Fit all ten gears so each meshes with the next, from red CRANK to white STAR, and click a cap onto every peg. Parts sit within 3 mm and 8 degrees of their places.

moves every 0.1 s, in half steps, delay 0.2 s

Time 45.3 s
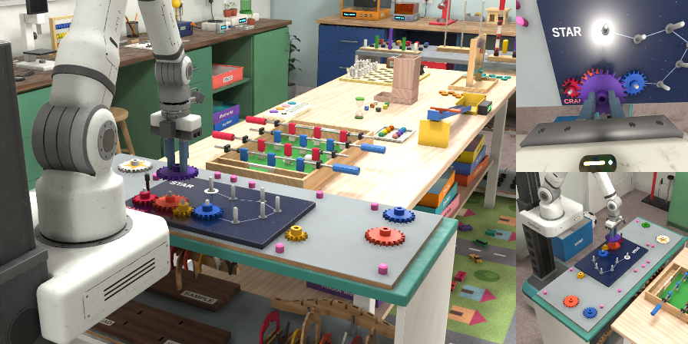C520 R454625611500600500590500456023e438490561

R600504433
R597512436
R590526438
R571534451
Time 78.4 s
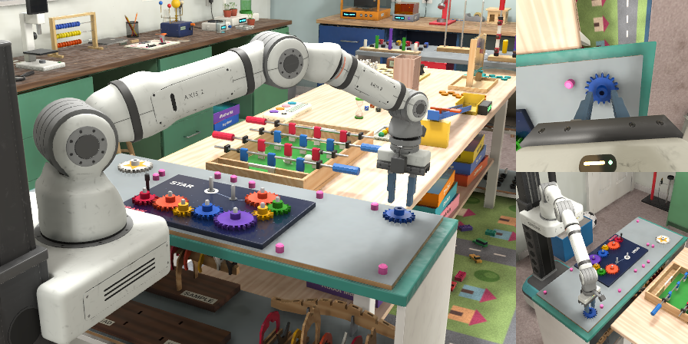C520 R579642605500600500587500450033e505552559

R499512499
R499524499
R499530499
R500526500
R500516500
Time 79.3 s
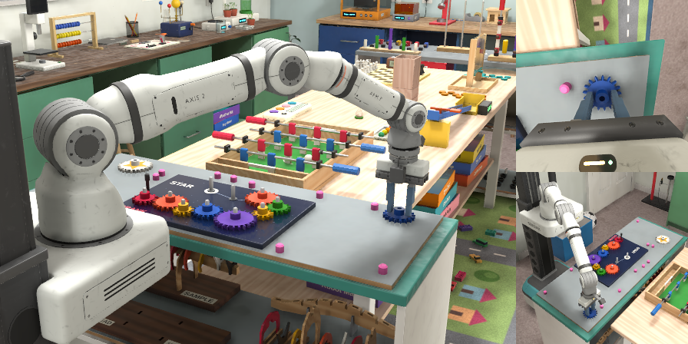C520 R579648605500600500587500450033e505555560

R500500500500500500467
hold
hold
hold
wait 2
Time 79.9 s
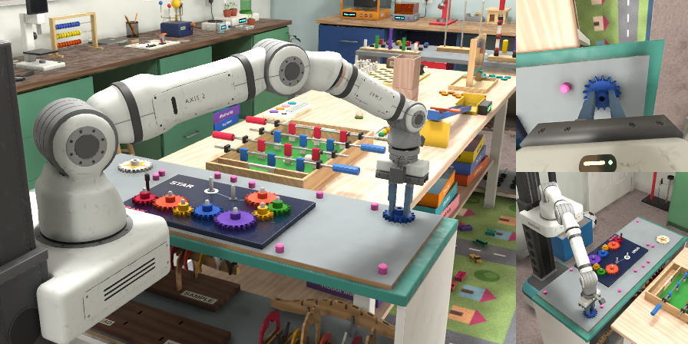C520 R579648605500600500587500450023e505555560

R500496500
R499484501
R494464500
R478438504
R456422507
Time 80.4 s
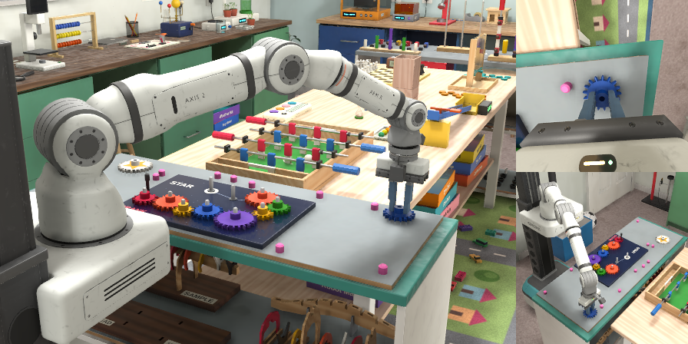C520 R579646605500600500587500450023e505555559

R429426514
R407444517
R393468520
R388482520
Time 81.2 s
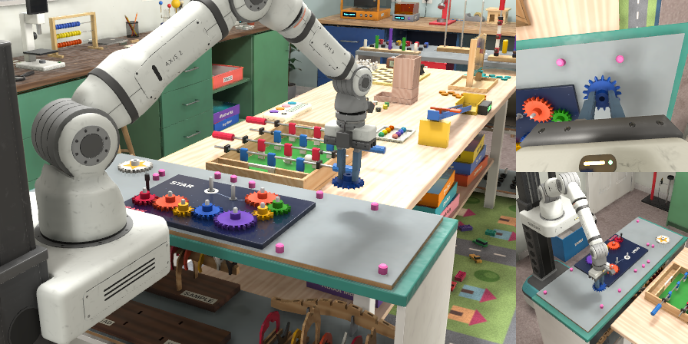C520 R546629612501600501587499450023e488522562

R385498521
R385498521
R388500520501502501500
R388498520
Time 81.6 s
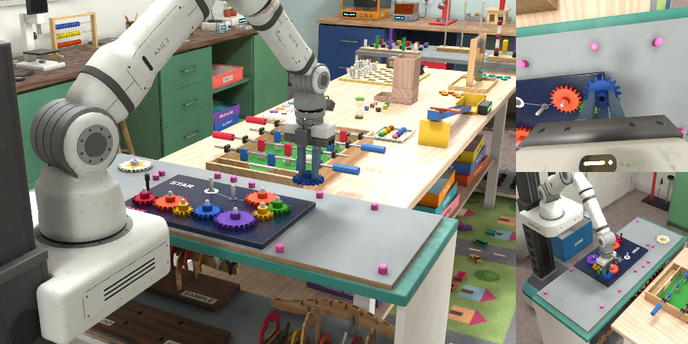C520 R523630617501600500586499450023e476512565

R388500520
R387500522
R391506520
R400508518
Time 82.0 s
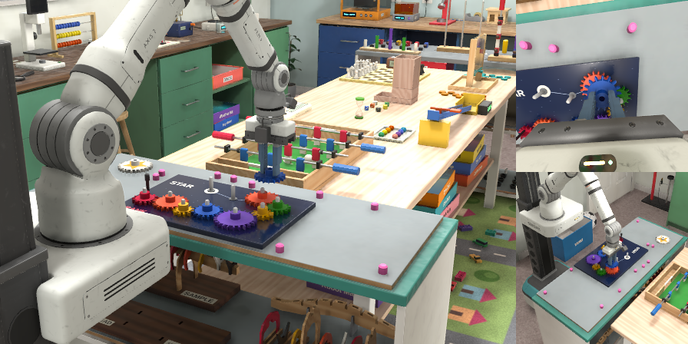C520 R501630622501600501586500449023e465506567

R426514514
R454516510
R479514503
R494508500
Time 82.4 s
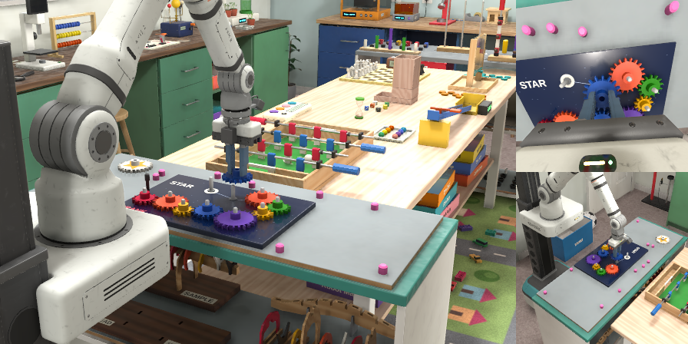C520 R483632626501600501586500449023e455504571

hold
hold
R500500500
hold
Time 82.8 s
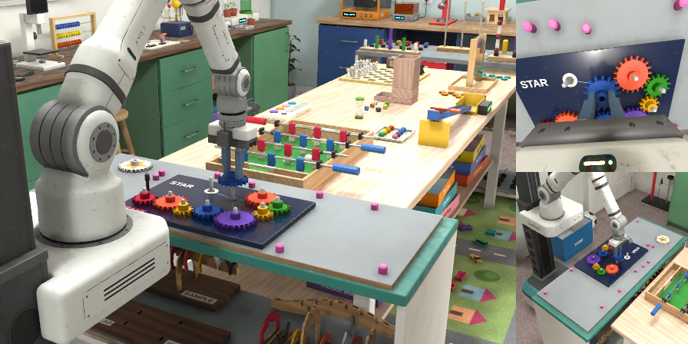C520 R481634626500600501586500449023e454504572

hold
R500504500
R499510499
R499516499
R500520500
R500532500
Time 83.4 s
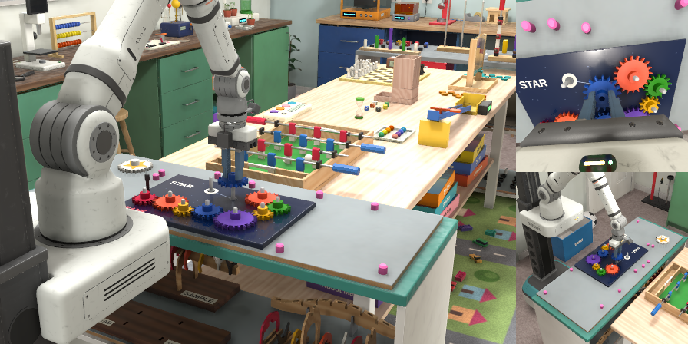C520 R481635626500600501586500449023e454505573

R499542499
R499538499
R500526500
hold
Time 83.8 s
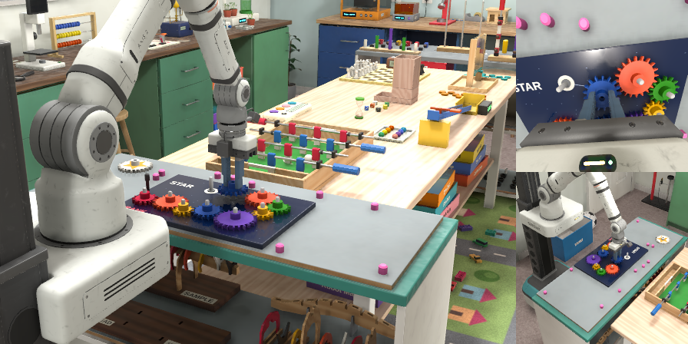C520 R481641626500600501586500449023e456509576

R500504500
hold
hold
R500500500500500500510
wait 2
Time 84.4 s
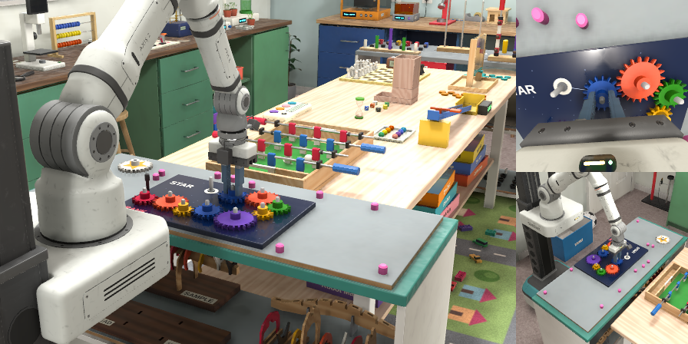C520 R481644626500600501586500449023e457511577

hold
R499490499
R499476499
R497458503
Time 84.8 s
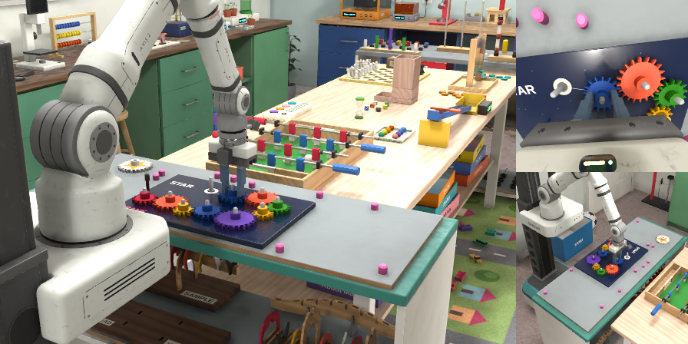C520 R481645626500600501586500449033e457511577

R493442507
R483448517
R466470529
R449492545
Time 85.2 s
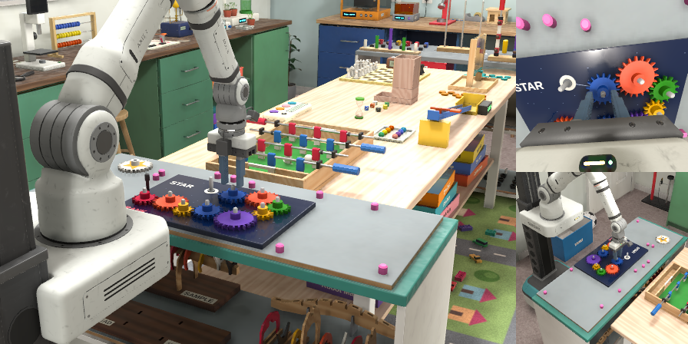C520 R481637627500600501586500449033e455506574

R431500562
R421500574
R416500576
R416500576500498500500
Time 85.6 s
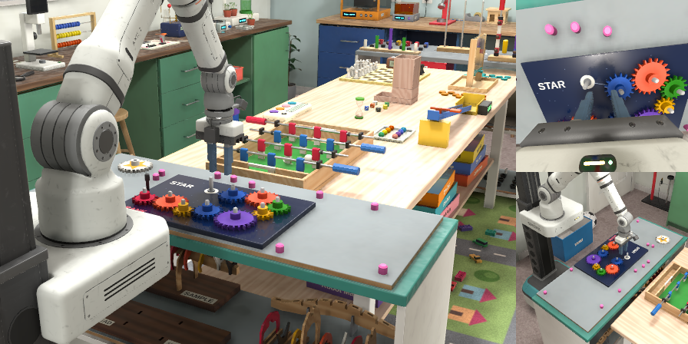C520 R469633637500600501586500449033e446507579

R416500576
R415500577
R415500577
R416500576
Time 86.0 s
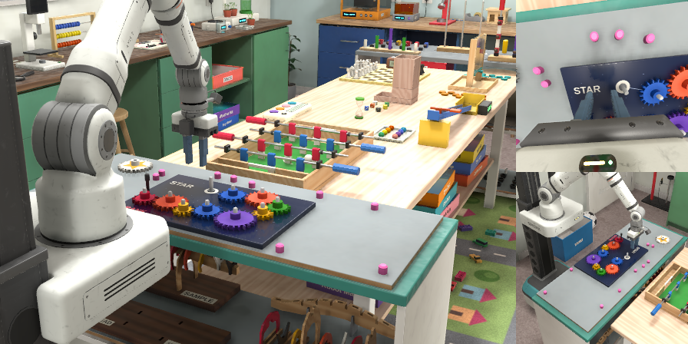C520 R455633651501600500586500449033e439512585

R416500576501498501500
R416500576
R415500577
R416502576
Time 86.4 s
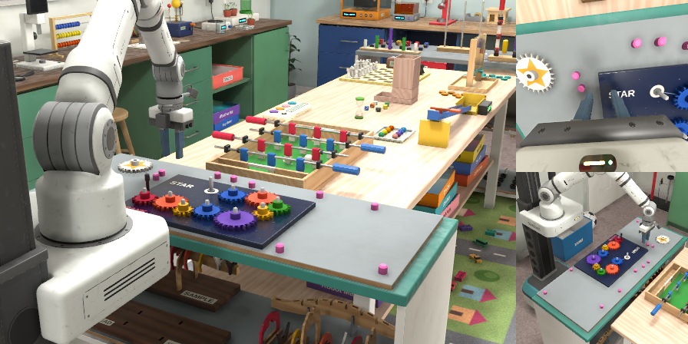C520 R438633666500600500586500450033e430520592

R418506577
R421514574
R426528568
R442536553
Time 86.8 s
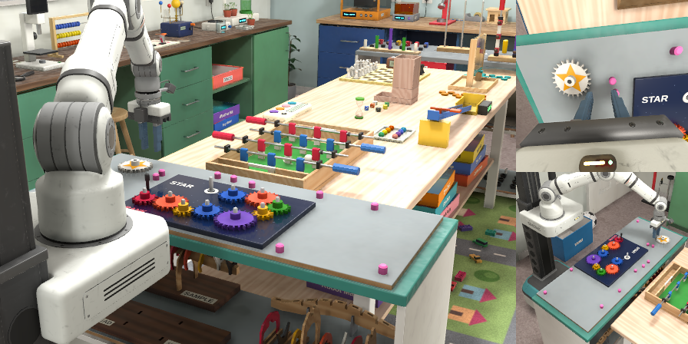C520 R422633682500600500587500450033e422533600

R468538530
R487528512
R497514503
R499506501
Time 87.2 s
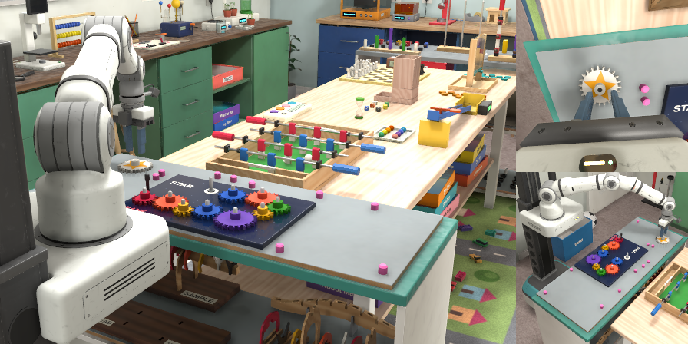C520 R410640693500600500587500450033e415550606

hold
hold
hold
hold
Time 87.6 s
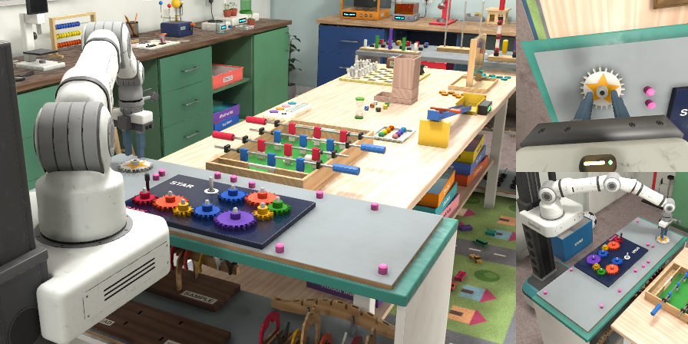C520 R409642694500600501587500450033e415552606

R501510499
R501522499
R501530499
R500526500
R500516500
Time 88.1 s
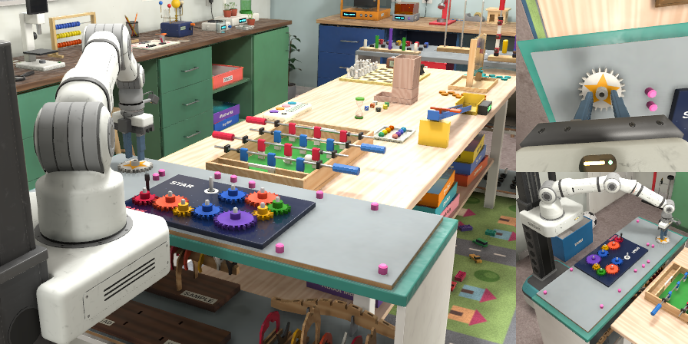C520 R410645694500600501587500450033e415553606

R500506500
hold
hold
R500498500500498500467
hold
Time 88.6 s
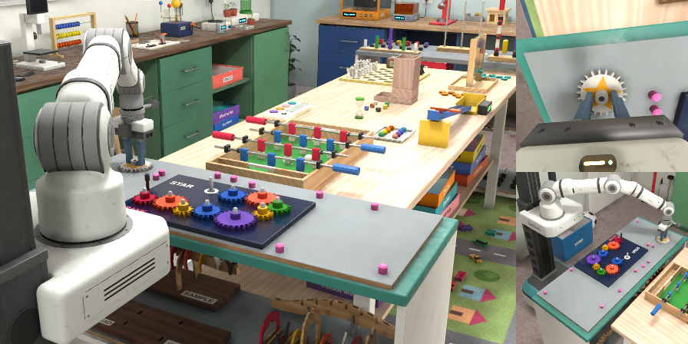C520 R410648694500600501587500450033e415556607

hold
hold
hold
hold
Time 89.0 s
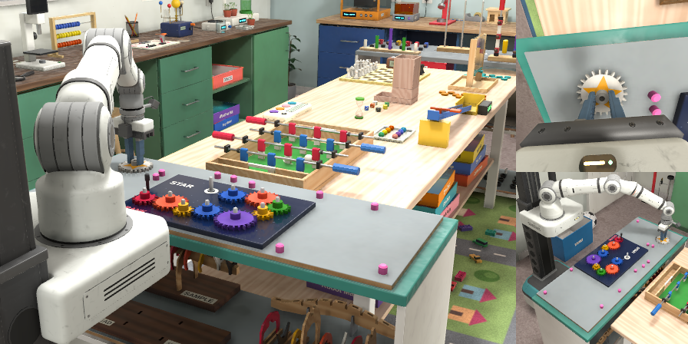C520 R410648694500600501587500451023e415556607

R501492499
R501476499
R511450491500502500500
R526424477
R546418458
R563432441499502501500
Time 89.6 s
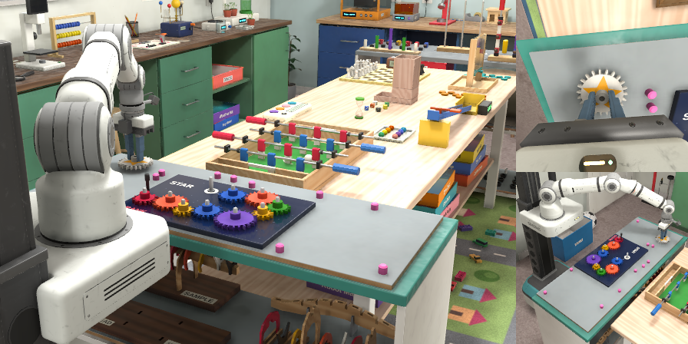C520 R411641692500600501587500450023e417547605

R578460428497504500500
R585478423499506499500
R588490420499506499500
R588496420500506500500
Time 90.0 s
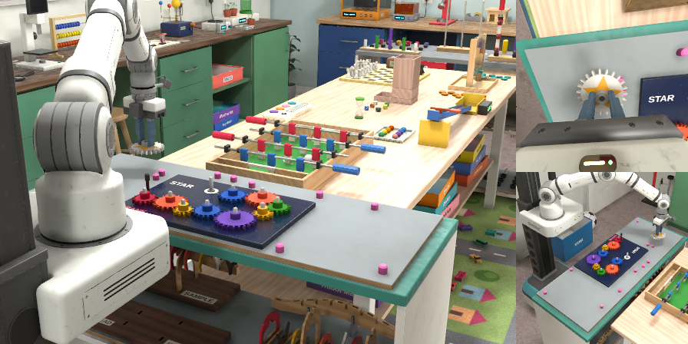C520 R422630682499600501586501449023e422531599

R588500420500506500500
R588498420
R586498421499504499500
R588500423499504499500
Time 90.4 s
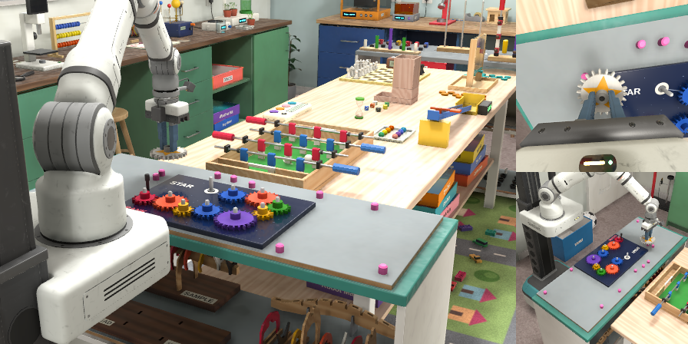C520 R439630666500600501584501446023e431517590

R586504421
R582506423500502500500
R567510437
R547516459
